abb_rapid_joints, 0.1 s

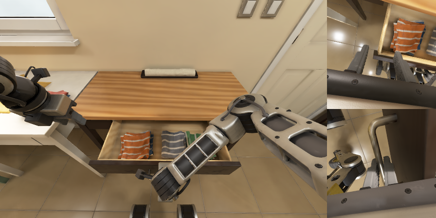R joints 71 5 -126 116 -138 76 39, 246 -6 707, 25 0 -97, 97 0 25, 10. L joints 111 82 -106 136 -98 81 54, 355 296 962, 29 0 -96, 0 -100 1, 50. Torso joints 384. Base. Head 0 46. Camera 121 0 1259, 70 0 -72, 0 -100 0
T_ROB_R: MoveAbsJ [71.2,4.6,-126.3,115.6,-138.2,76.2,38.8], vmax, fine, tool0;
T_ROB_R: g_MoveTo 10.5;
T_ROB_L: MoveAbsJ [111.1,82.5,-106.5,135.7,-98.1,81.0,54.0], vmax, fine, tool0;
T_ROB_L: g_MoveTo 49.9;
Set_torso [384.5];
Set_base [0.0,0.0,0.0];
Set_head [0.0,45.8];

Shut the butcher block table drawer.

T_ROB_R: MoveAbsJ [71.4,4.7,-126.3,115.2,-138.1,75.9,38.4], vmax, fine, tool0;
T_ROB_R: g_MoveTo 0.2;
T_ROB_L: MoveAbsJ [111.1,82.4,-106.5,135.7,-98.1,81.0,53.9], vmax, fine, tool0;
Set_base [-0.3,0.0,0.0];
